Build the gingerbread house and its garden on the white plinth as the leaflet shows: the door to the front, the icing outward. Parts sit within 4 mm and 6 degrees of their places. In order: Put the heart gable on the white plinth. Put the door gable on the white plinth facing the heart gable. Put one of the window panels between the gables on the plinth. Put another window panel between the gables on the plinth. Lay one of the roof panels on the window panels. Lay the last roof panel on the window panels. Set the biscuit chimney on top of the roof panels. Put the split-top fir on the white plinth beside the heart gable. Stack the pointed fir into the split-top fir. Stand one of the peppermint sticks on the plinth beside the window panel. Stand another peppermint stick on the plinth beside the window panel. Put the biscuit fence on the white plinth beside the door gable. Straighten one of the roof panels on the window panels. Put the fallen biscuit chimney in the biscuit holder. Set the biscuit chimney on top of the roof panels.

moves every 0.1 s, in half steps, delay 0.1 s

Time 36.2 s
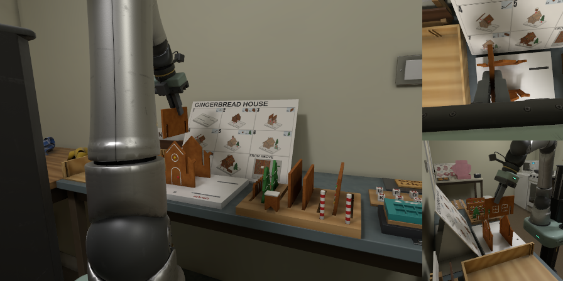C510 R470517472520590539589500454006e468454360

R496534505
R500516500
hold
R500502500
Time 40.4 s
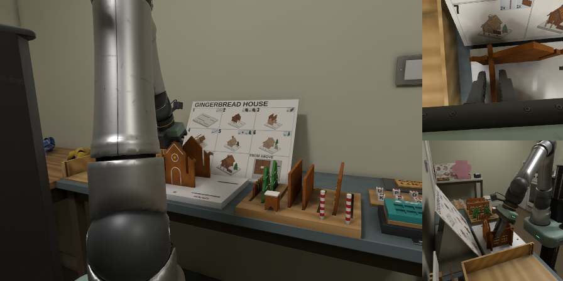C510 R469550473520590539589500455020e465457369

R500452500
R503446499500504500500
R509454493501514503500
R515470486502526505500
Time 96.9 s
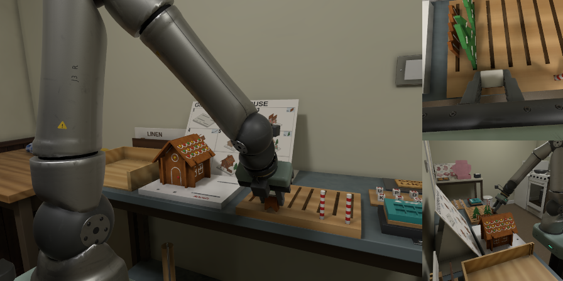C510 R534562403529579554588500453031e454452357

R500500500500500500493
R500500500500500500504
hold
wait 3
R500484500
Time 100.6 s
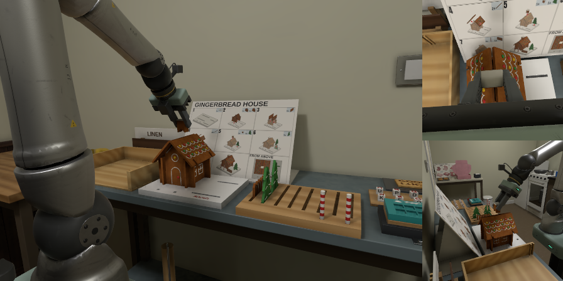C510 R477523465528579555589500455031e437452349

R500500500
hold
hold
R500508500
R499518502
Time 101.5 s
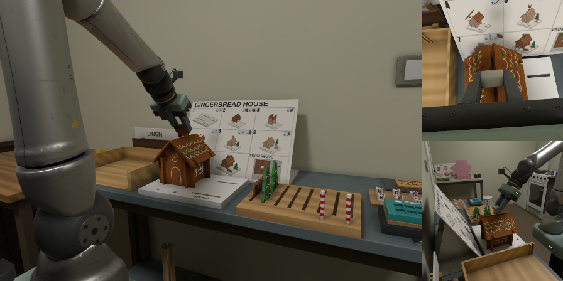C510 R477527465528579555589500455031e437452350

hold
R500502500
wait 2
R500500500500500500515
hold
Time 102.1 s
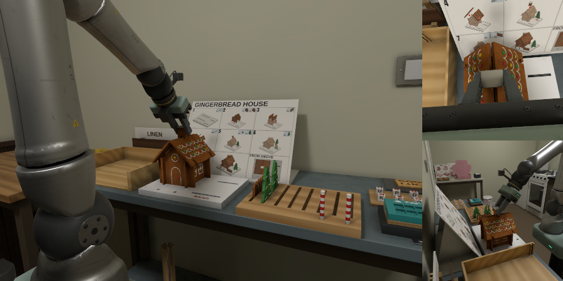C510 R477528465528579555589500455033e438452351

hold
hold
R499492497
R496478492
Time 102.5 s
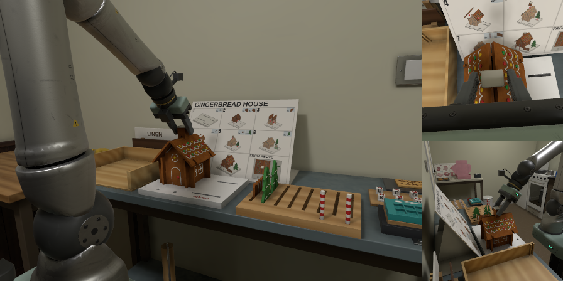C510 R476528465528579555589500455046e437452350

R496464488
R493450485
R502450484
R522460486
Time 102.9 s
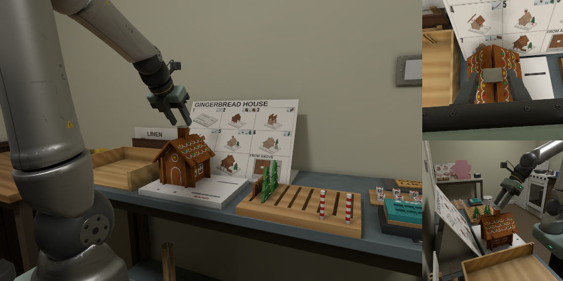C510 R476518462528579555589500455046e434452345

R547478487499500502493
R571492480
R584506472
R589516466
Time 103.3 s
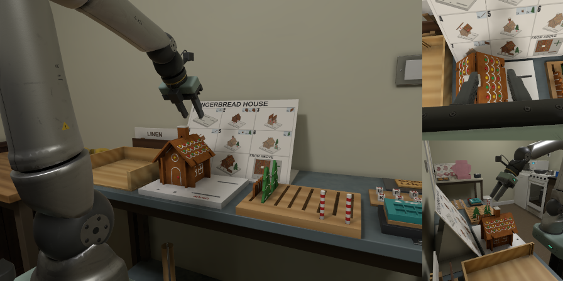C510 R490516457527579555589500455046e436452345

R587522459
R583526451
R577530444501502498493
R572532441
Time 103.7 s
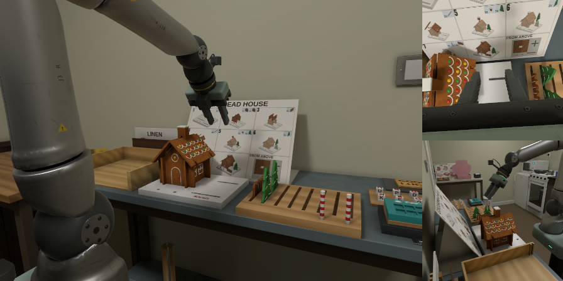C510 R509521447528579555589500455032e439452345

R567534437500502500493
R562536433
R556538431498502499495
R551542429
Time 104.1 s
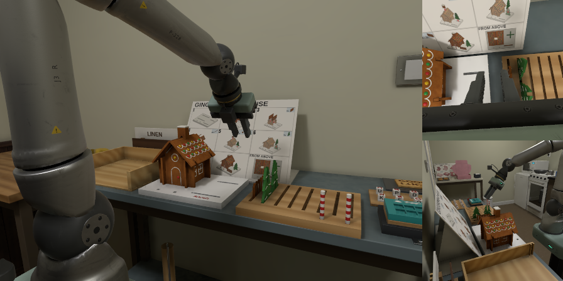C510 R523529432528579555589500454020e442452344

R546546431500500500500
R539552437
R529548455
R517538476
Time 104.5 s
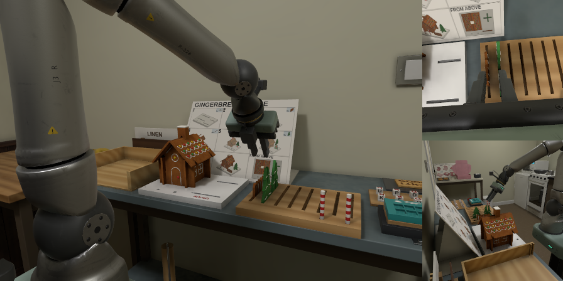C510 R532540419528579555589501454020e446452346

R509524493
R503510499
R500502500
hold
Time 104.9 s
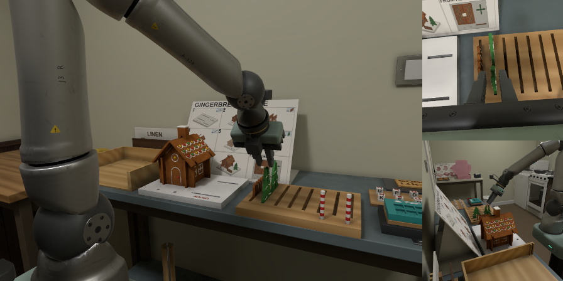C510 R533543418528579555589500454020e447452348

hold
R502514505
R504530508
R507538511
R507540511
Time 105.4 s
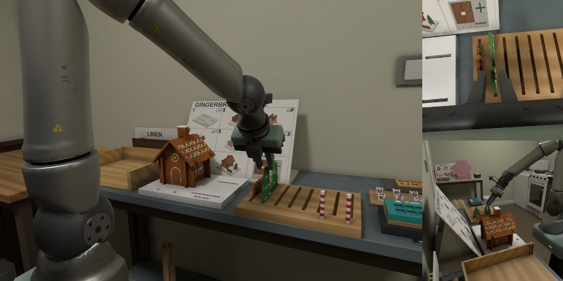C510 R533548419528579555589500454020e450452353

R505538510
R504528508
R502514505
R501506503500502500500
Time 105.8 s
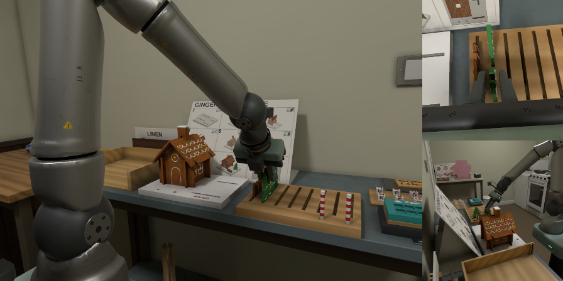C510 R534555421528579555589500454020e453452360

hold
R500500500500500500493
hold
R500498500500500500495
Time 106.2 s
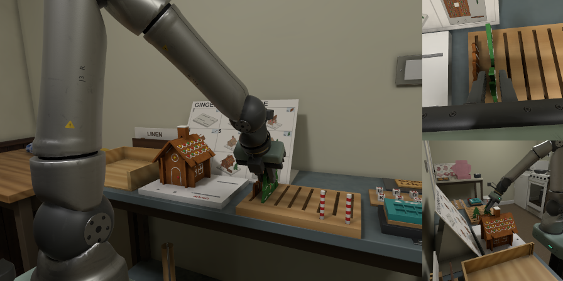C510 R534555421529579554588500453013e453452360

hold
R500500500500500500497
hold
hold
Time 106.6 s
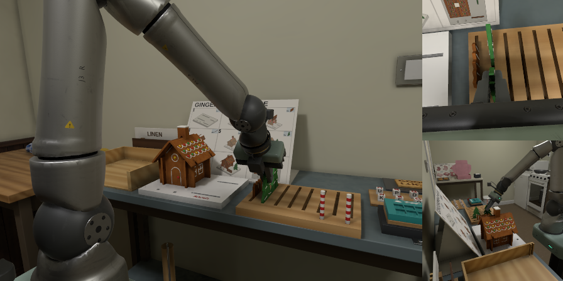C510 R534555421529579554588500453006e453452360

hold
R500486500
R500470500
R499454502500498500500
R497446503500492500500
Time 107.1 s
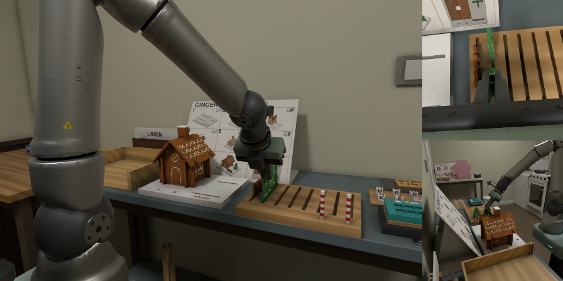C510 R535550421529579554588500453006e451452355

R492442510498482499500
R487446519499470497500
R483456524499464497500
R479466524499464497500
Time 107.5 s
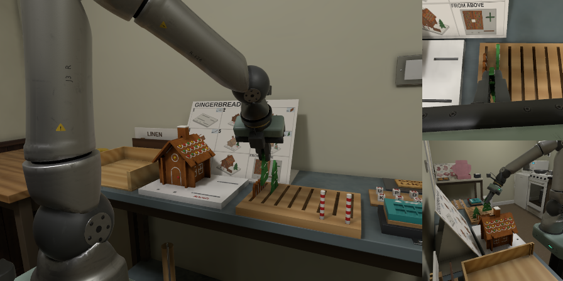C510 R532538424520579558595499469006e449452352

R477478530499464497500
R476484532498462499500
R477488530498462499500
R475492529499464497500
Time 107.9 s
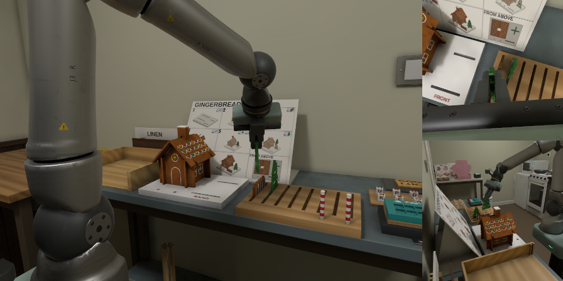C510 R527533431504580560600497497006e451452356

R474498531499464497500
R473500533499464497500
R475502534501464498500
R474506531501464498500
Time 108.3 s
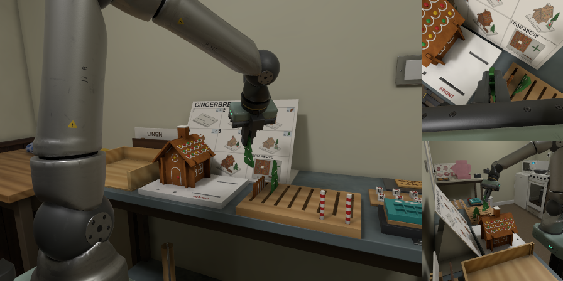C510 R521533438489581558597495525006e454453363

R476508532499462497500
R474508531499462497500
R475514529498464499500
R475516527498464499500
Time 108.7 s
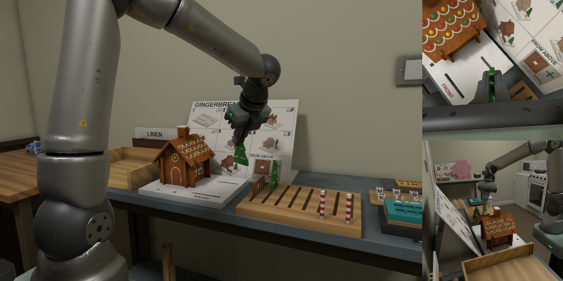C510 R516535444474581552585494552006e458455372

R478516526499464497500
R479518524499464497500
R479524524499464497500
R482528521499464497500
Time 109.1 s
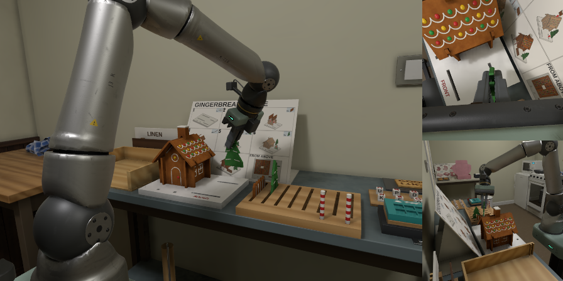C510 R510539450462583542567493574006e462458381

R484532516499466497500
R489538513499470497500
R493536508498480499500
R497530503500492500500
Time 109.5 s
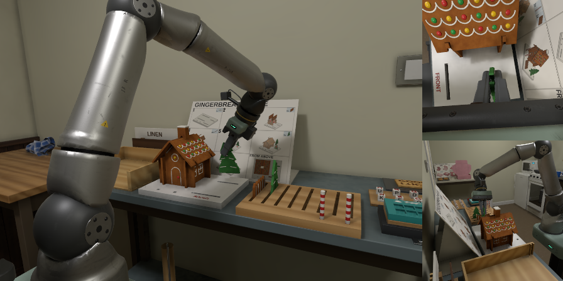C510 R507546454455584530546493588006e466462388

R498516499
hold
R500500500
hold
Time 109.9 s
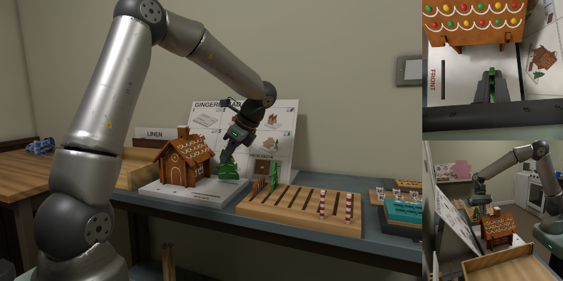C510 R507549454454584530545493589006e467462389

R500502500
R500506500
R500510500
R498512499
R498510499
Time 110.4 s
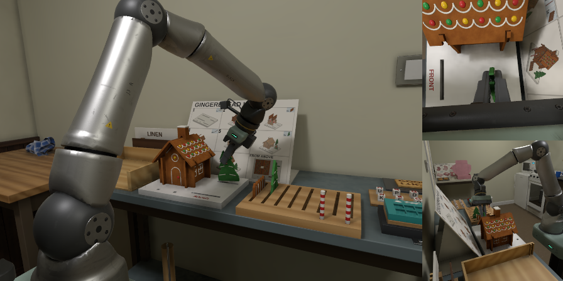C510 R507551454454584530545493589006e467462390

R496506501
R494504500
R496504501498500506500
R502506501496500511500
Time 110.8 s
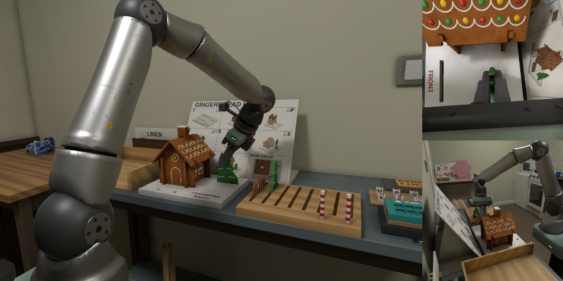C510 R506552454453583530545494589006e468463390

R506508502497500514500
R508508503497500514500
R506508502499500510500
R504506501
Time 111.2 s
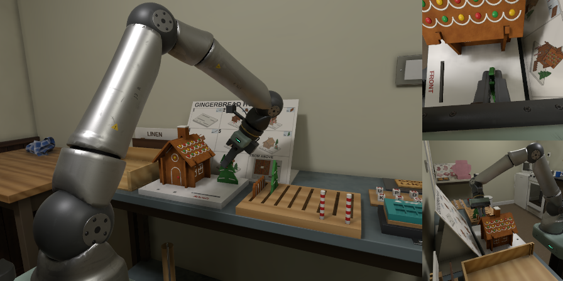C510 R507554454445579528545500589006e472466394

R503504499
hold
hold
R500502500498500499509
hold
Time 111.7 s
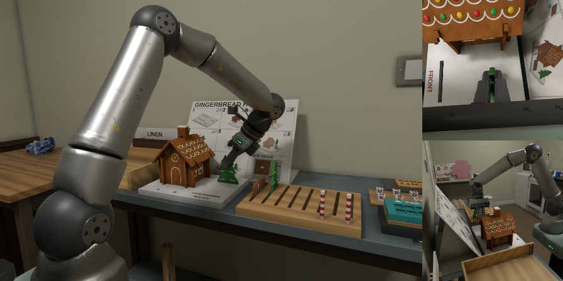C510 R508555454445579528545500589008e473466394

hold
hold
R503490499
R508474496
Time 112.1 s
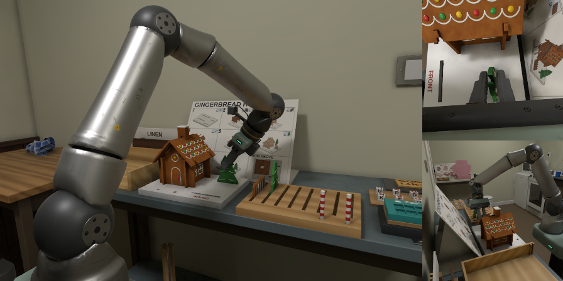C510 R508554454445579527545500589015e472466394

R513456494502500501500
R518442491
R521442488500506500505
R521452488502516501500
